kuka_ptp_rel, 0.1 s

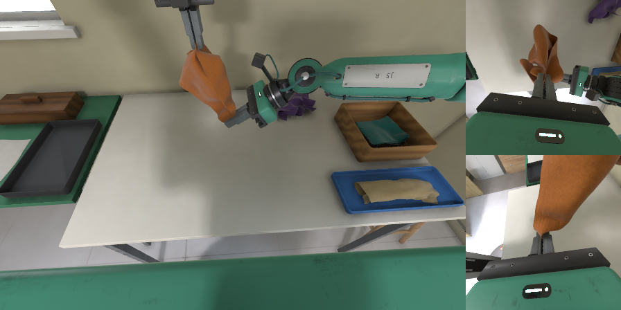R joints 101 45 -106 116 -53 31 -42, 513 -15 212, 0 81 -59, 100 0 0, 2. L joints 133 19 -117 86 133 -80 44, 591 53 381, 3 -9 -100, -19 -98 8, 3. Torso joints 571. Head -3 53. Camera 129 -4 574, 60 -3 -80, -5 -100 0

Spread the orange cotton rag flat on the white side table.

R: PTP_REL {A1 3.12, A2 0.00, A3 -1.49, A4 -0.21, A5 0.41, A6 2.45, A7 0.95}
R: GRIP(1.5)
L: PTP_REL {A1 -0.57, A2 1.94, A3 0.63, A4 1.55, A5 -0.81, A6 1.26, A7 -3.07}
L: GRIP(0.0)
SET_torso({t1 -1.7})
